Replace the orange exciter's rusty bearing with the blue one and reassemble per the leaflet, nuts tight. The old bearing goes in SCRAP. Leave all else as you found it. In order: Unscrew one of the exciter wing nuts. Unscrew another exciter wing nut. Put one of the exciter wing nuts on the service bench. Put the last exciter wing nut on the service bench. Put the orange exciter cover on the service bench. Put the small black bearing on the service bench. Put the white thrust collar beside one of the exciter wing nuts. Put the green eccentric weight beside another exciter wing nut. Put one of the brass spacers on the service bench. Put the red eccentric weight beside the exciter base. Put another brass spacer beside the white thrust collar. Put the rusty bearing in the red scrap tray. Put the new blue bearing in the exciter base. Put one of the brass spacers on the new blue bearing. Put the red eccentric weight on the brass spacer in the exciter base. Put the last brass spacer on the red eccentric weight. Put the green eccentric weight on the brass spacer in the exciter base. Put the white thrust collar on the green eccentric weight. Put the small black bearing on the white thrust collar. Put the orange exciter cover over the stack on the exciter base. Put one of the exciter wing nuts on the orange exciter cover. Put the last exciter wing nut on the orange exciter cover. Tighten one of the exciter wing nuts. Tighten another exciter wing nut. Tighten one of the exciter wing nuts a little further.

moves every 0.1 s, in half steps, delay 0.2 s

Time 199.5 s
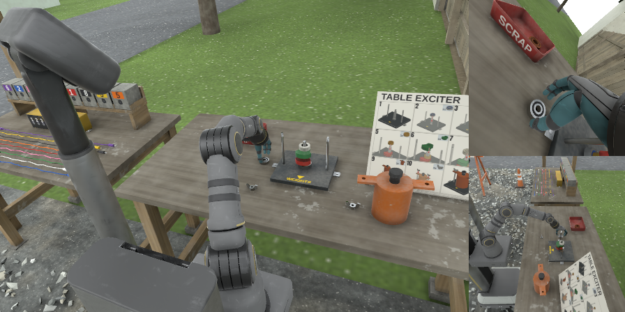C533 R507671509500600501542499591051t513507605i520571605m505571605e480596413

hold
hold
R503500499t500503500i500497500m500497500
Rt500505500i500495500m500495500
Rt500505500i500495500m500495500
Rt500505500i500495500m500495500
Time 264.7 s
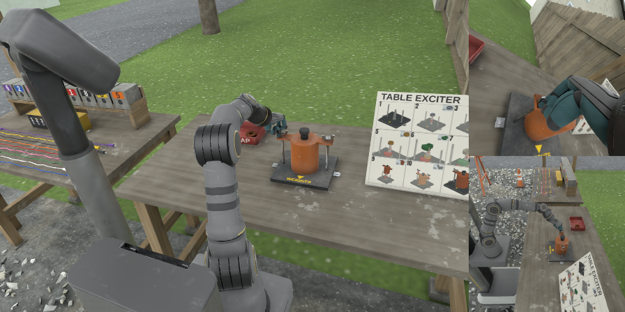C533 R520641495512598514581482555000t518537568i514540605m505536562e480585396

R511500523
R516500521
R517500517
R520500514
R520500509i499503501
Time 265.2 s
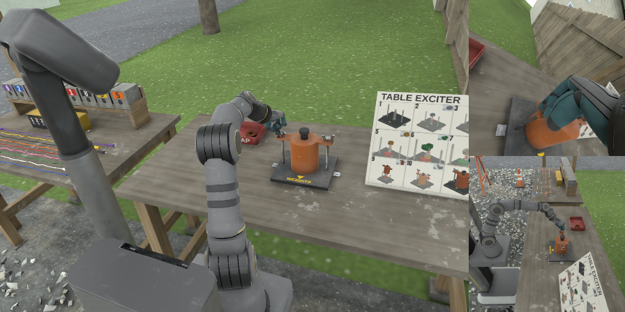C533 R521641500512598514581482556000t518537568i515536603m505536562e481587400

R517500506i499504502
Ri499506502
Rt500501500
hold
Ri498511505
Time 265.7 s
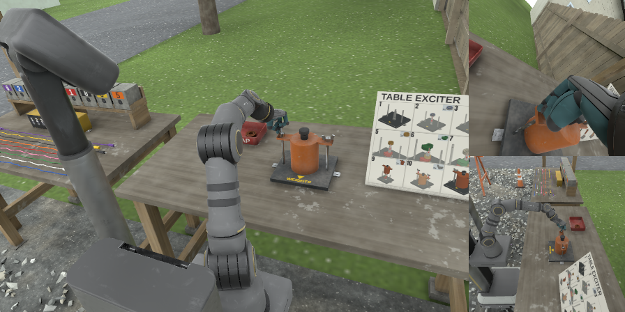C533 R523641501512598515581482556000t518536568i516531601m505536563e482588401

Ri497513505
R515502501i497514505
R522502499i497514505
R523502500i497516505
R522502499i497516505
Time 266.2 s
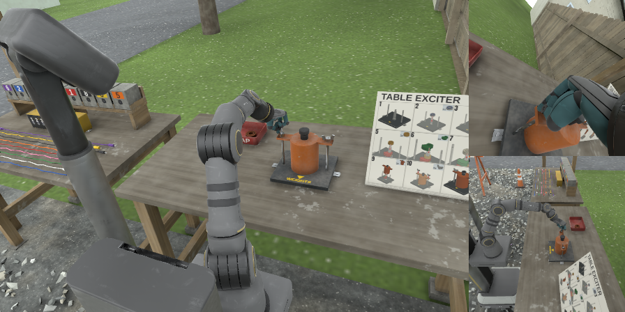C533 R523641501512598515581481556000t518537568i516533601m505536563e482588401

Ri497516505
Ri497518505
hold
Ri496520505
hold
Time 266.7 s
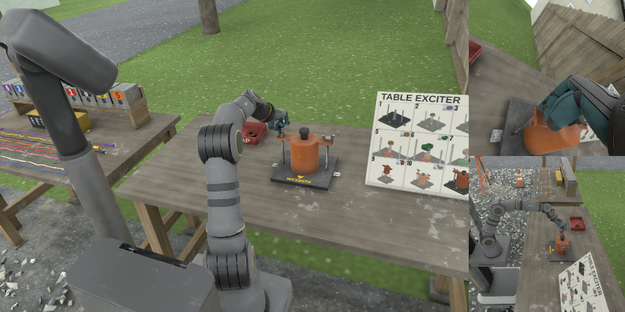C533 R524641501512598515581481556000t518537568i515534602m505536563e482588401

R513502500
R501502498i496520505
R489500494
R481500489i496521504
R481490487i497517503
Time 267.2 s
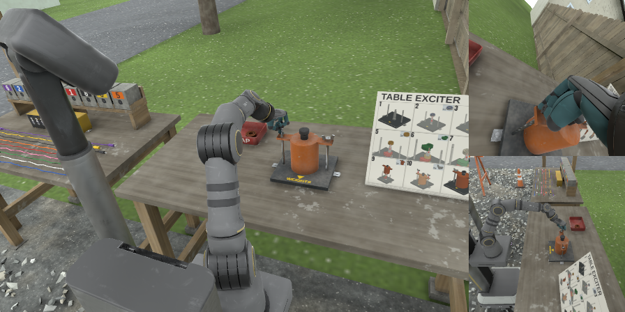C533 R523641501513598515581481556000t518537568i515539604m505536563e482588401

R489470490i497515502
R505452498500498500500i498509501
R524444511500492500500
R553448517500482500500i499504500
R585458512500474500500i501494499
